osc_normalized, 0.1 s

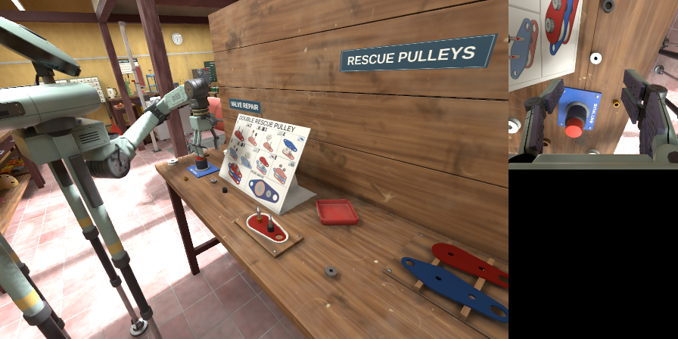R 524 -236 154, 1 -1 -100, -99 12 -1, 78. Base. Camera -69 -945 467, 71 56 -42, 59 -80 -8

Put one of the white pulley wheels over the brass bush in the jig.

[0.106, 0.103, -0.002, 0.000, 0.000, 0.000, -0.29, 0.000, 0.000, 0.000]
